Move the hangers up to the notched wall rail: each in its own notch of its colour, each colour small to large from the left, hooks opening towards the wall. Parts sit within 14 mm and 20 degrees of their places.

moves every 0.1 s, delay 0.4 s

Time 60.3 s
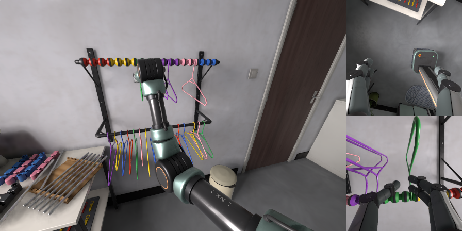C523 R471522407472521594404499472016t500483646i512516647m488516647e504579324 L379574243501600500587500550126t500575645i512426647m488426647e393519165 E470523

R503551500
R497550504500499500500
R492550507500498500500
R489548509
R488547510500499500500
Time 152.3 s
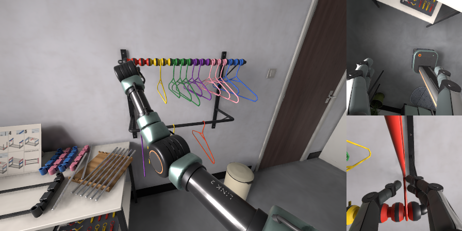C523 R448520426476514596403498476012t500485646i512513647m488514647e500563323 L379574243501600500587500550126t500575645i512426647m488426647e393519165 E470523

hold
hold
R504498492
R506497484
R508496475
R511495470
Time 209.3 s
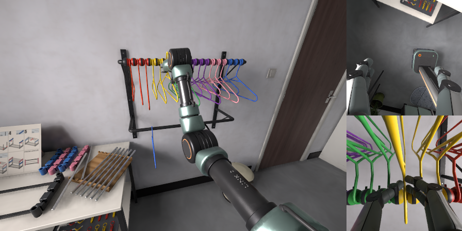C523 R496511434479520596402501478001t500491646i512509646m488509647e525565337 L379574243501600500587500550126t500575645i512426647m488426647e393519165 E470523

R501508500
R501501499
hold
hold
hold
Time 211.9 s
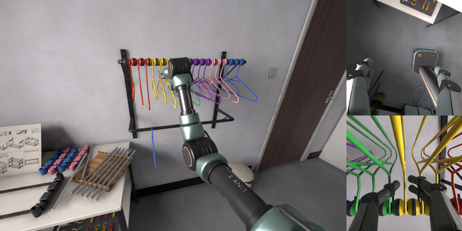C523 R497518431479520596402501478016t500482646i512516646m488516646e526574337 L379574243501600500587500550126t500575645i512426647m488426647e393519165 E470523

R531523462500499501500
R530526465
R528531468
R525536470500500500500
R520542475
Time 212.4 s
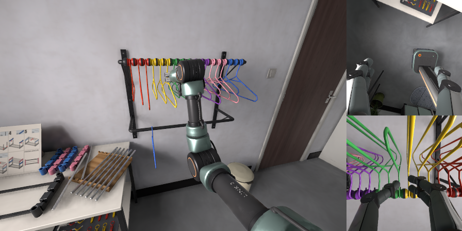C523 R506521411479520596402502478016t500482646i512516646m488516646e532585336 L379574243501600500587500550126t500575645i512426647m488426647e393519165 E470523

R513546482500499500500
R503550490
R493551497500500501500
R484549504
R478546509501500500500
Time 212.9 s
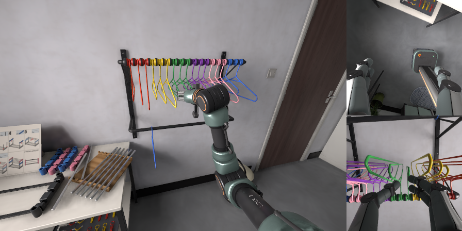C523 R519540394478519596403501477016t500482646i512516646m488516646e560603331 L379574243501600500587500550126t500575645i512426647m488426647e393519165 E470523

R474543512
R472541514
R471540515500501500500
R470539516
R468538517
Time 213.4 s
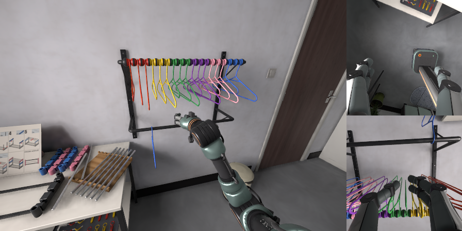C523 R514567394477518596403500477016t500482646i512516646m488516646e565622315 L379574243501600500587500550126t500575645i512426647m488426647e393519165 E470523

R468538518
R469536518
R468536519500501501500
R470533520
R469535522
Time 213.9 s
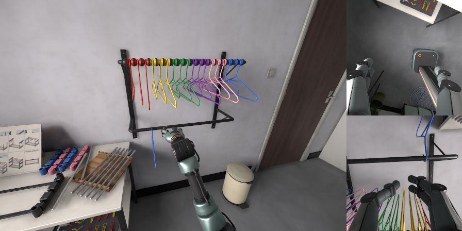C523 R497589403478518596402501478016t500482646i512516646m488516646e541634300 L379574243501600500587500550126t500575645i512426647m488426647e393519165 E470523

R472532525
R475529527501500500500
R480522526
R487515523
R495506514
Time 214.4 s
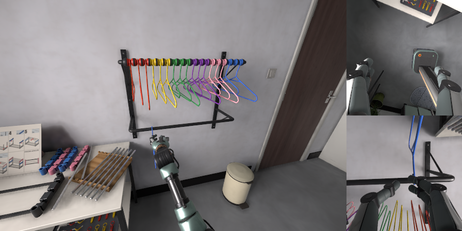C523 R480609415479517596402500479016t500482646i512516646m488516646e528632296 L379574243501600500587500550126t500575645i512426647m488426647e393519165 E470523

hold
hold
hold
R501500507499501501500t500506499i500496500m500496500
R500501514499502501500i500495500
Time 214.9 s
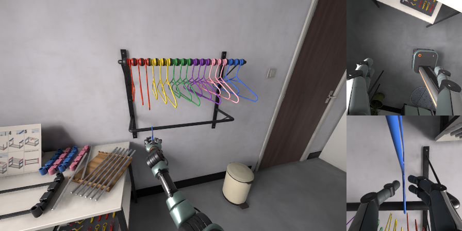C523 R470620427480516597402500479016t500482646i512516646m488516646e522625304 L379574243501600500587500550126t500575645i512426647m488426647e393519165 E470523

R501500511500502500500t500506500m500495500
R501500504t500505500i500495500m500495500
Rt500505500i500495500m500495500
Rt500505500i500495500m500495500
Rt500502499i500499499m500499499
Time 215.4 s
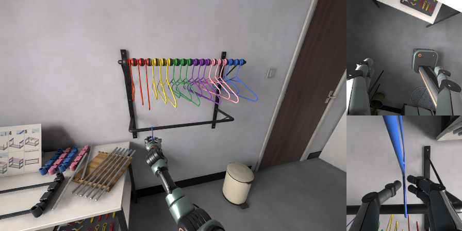C523 R470621430481517597402499481010t500487645i512513647m488514646e521623307 L379574243501600500587500550126t500575645i512426647m488426647e393519165 E470523

Rt500505497i500497498m500497498
R502498499t500506496i500496497m500496497
R502492498t500507497i500495498m500495498
R503485496500499500500t500506498
R503479492499498500500
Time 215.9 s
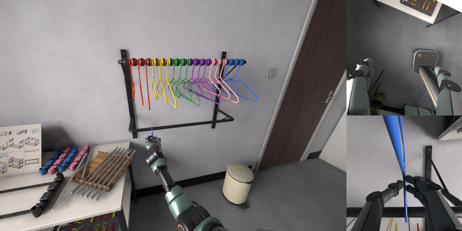C523 R470621432482517597402500482002t500490646i512509647m488510647e521622307 L379574243501600500587500550126t500575645i512426647m488426647e393519165 E470523

R504478488
R506479481500499501500
R509484476500499501500
R516487477500499500500
R524488481
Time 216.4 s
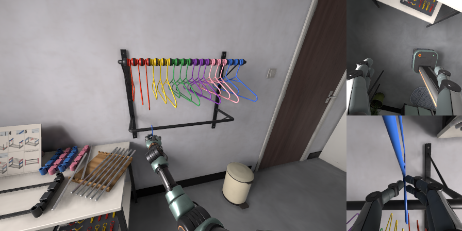C523 R470617430481517597402500481001t500491645i512509646m488510646e522623307 L379574243501600500587500550126t500575645i512426647m488426647e393519165 E470523

R534490485
R541490487
R544490487
R545490487
R546489487
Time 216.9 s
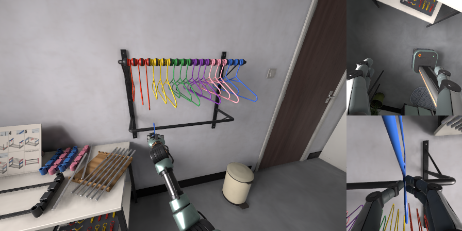C523 R477607419478518596402499478001t500491645i512509646m488510646e526629300 L379574243501600500587500550126t500575645i512426647m488426647e393519165 E470523

R545489488
R545490488
R544490488500500501500
R541490489
R534492490
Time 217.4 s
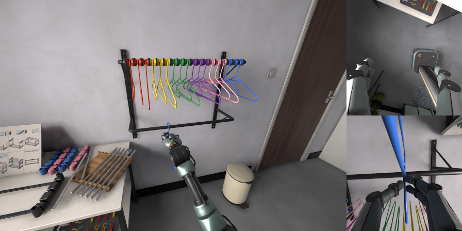C523 R500602411478518596402500478001t500491645i512509646m488510646e549635299 L379574243501600500587500550126t500575645i512426647m488426647e393519165 E470523

R519495494501500500500
R507497498
hold
hold
hold
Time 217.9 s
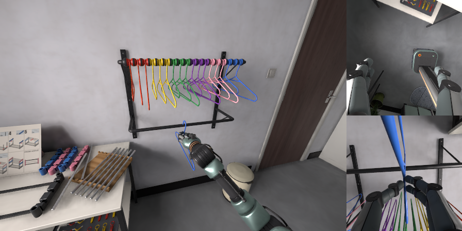C523 R521597405478518596403499478001t500491645i512509646m488510646e585625301 L379574243501600500587500550126t500575645i512426647m488426647e393519165 E470523

hold
hold
R500498499
hold
hold
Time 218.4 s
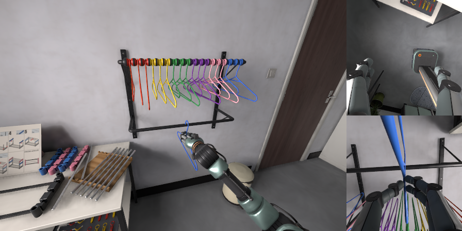C523 R523597405478517596403499478001t500491645i512509646m488510646e588623301 L379574243501600500587500550126t500575645i512426647m488426647e393519165 E470523

hold
B499496500
B496486500
B491472500
B487458500
R508501500 B484448500
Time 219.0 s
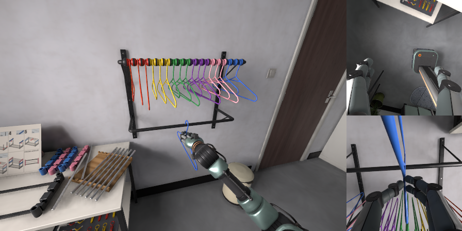C523 R523597405478517596402499478001t500491645i512509646m488510646e588623301 L379574243501600500587500550126t500575645i512426647m488426647e393519165 E470523

B484446500
B485450500
B487456500
B490467500
B494483500
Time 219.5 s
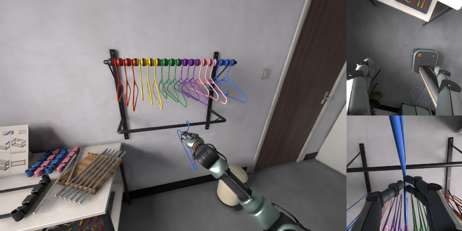C523 R523597405478517596402499478001t500492645i512509646m488510646e586623301 L379574243500600500587500550126t500575645i512426647m488426647e390518164 E470523

hold
hold
hold
hold
hold
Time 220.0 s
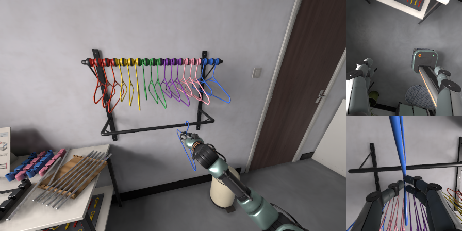C523 R522597404478517596403498478001t500492645i512509646m488510646e586623301 L378573243500600499587500550126t500575645i512426647m488426647e391519165 E470523

hold
hold
hold
hold
hold
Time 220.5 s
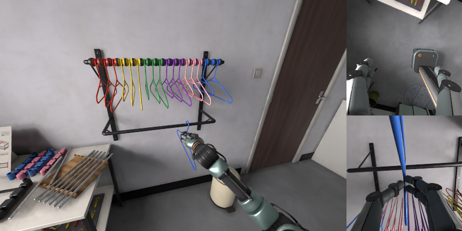C523 R523597404478517596402499478001t500492645i512509646m488510646e588623301 L379574243500600500587500550126t500575645i512426647m488426647e393519165 E470523

R513492500494504499500
R525485501487508499500
R530481501484510499500
R531481500484510499500
R531479500484510499500
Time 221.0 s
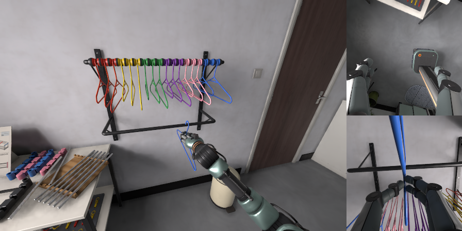C523 R523597405479518596402499478001t500492645i512509646m488510646e588623301 L379574243501600500587500550126t500575645i512426647m488426647e393519165 E470523

R532477499484510500500
R536472496484509500500
R538468493486508501500
R536460490489506501500
R531455488492503500500
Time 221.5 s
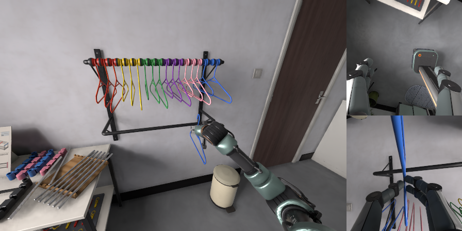C523 R540587405496546589400497497001t500492645i512509646m488510646e595607314 L379574243501600500587500550126t500575645i512426647m488426647e393519165 E470523

R524453489496500499500
R520450493500497499500
R517451504504495499500
R516452514506494500500
R513455522508492500500
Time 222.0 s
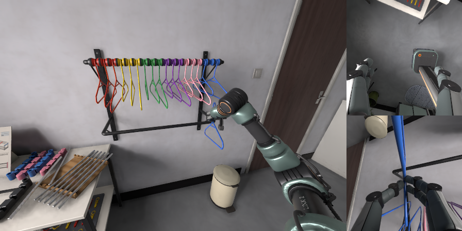C523 R558567400504563577400497508001t500492645i512509646m488510646e601587321 L379574243500600500587500550126t500575645i512426647m488426647e393519165 E470523

R511455528511491499500
R507457532512492500500
R502460533513492501500
R498461534515493501500
R496462535515494501500
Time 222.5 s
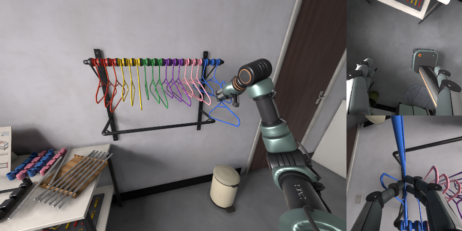C523 R566541407495556583400498495001t500492645i512509646m488510646e595578328 L378574243500600500587500550126t500575645i512426647m488426647e393519165 E470523

R493465537515496502500
R491469538515497502500
R491477533512498502500
R492484528509499502500
R496492515505500501500
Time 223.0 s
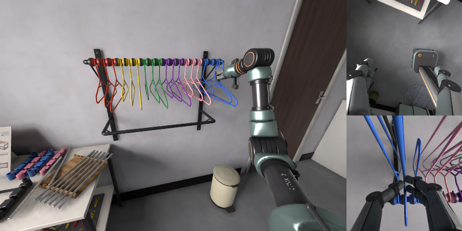C523 R566519427481534592402499481001t500492645i512509646m488510646e581570336 L379574243500600500587500550126t500575645i512426647m488426647e393519165 E470523

hold
hold
R501499498
R500499501
R497499513497501499500
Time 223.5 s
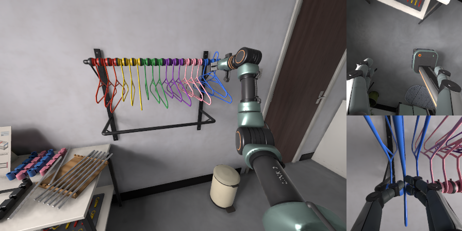C523 R562510441478519596403499477000t500492645i512509646m488510646e570563339 L379574243501600500587500550126t500575645i512426647m488426647e393519165 E470523

R495499524494501497500
R493501521494500497500
R495506512496501498500
R499511507498501499500
R501516506498500499500
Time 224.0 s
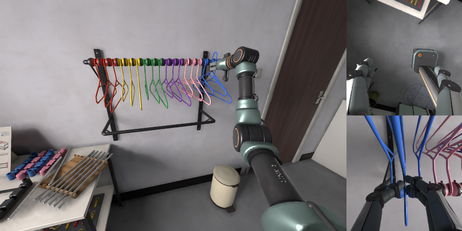C523 R561510445479522595402500478000t500492645i512508646m488510646e568561340 L379574243500600500587500550126t500575645i512426647m488426647e393519165 E470523

R501517504
R499514502
R499507501
hold
hold
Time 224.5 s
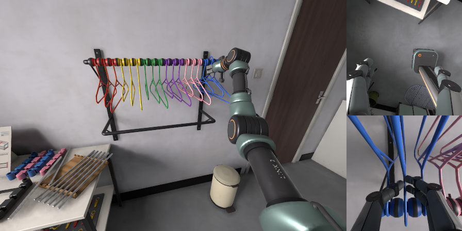C523 R560516452480529593402502479000t500492645i512508646m488510646e563553340 L379574243500600500587500550126t500575645i512426647m488426647e393519165 E470523

R501499498
Rt500504498i500498499m500496499
Rt500501500i500499500m500499500
Rt500499500i500501500m500501500
Rt500498500i500502500m500502500
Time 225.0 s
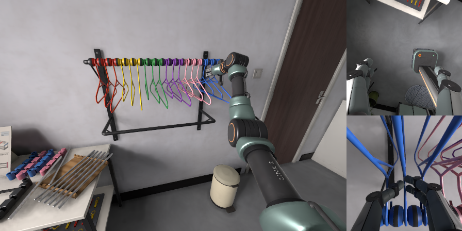C523 R560519453480529593402502479000t500492645i512508646m488510646e563556341 L379574243501600500587500550126t500575645i512426647m488426647e393519165 E470523

Rt500497500i500504500m500503500
Rt500496500i500505500m500504500
Rt500494500i500505500m500504500
Rt500495500i500504500
hold
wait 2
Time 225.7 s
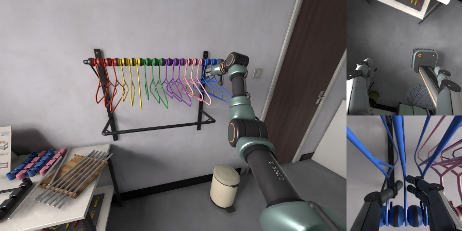C523 R560519453480529593402502479008t500488646i512512646m488513647e563556340 L379574243501600500587500550126t500575645i512426647m488426647e393519165 E470523

hold
R502496491t500492500i500508500m500508500
R504494483t500488500i500512500m500512500
R506492475i500510500
R506490469
R501491465502500501500
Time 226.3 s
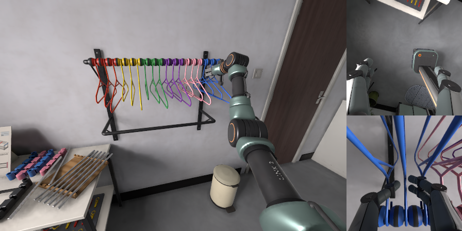C523 R560519452480529593402502479016t500483646i512516646m488516647e563556340 L379574243501600500587500550126t500575645i512426647m488426647e393519165 E470523

R494494461504500502500
R485497457505500502500
R479498452507500502500
R478499451507499502500
R479500451507499503500
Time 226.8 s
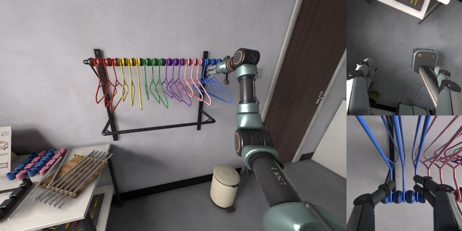C523 R561515437480527594402501479039t500471646i512527647m488528647e570565340 L379574243501600500587500550126t500575645i512426647m488426647e393519165 E470523

R484501456506499503500
R489502465505498502500
R494501481503498501500
hold
hold
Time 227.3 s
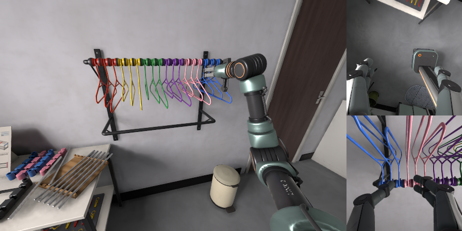C523 R550515412480514597402500479039t500471646i512528647m488528647e583578334 L379574243501600500587500550126t500575645i512426647m488426647e393519165 E470523

hold
hold
hold
hold
hold
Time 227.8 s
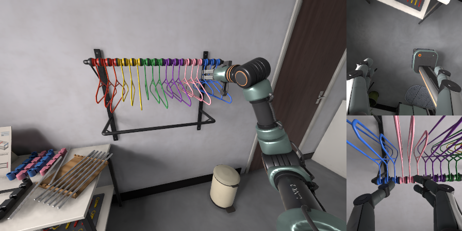C523 R547516405478511597403500478039t500471646i512528647m488528647e592579329 L379574243501600500587500550126t500575645i512426647m488426647e393519165 E470523

hold
hold
hold
hold
hold
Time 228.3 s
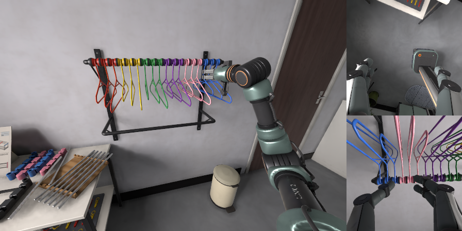C523 R547516405478511597403500478039t500471646i512528647m488528647e592579329 L379574243501600500587500550126t500575645i512426647m488426647e393519165 E470523

hold
hold
hold
hold
hold
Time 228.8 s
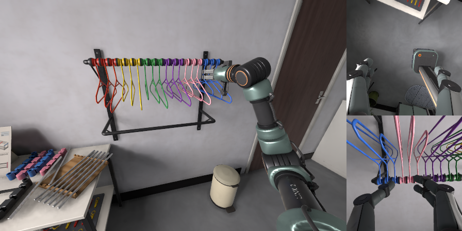C523 R547516405478511597403500478039t500471646i512528647m488528647e592579329 L379574243501600500587500550126t500575645i512426647m488426647e393519165 E470523

done
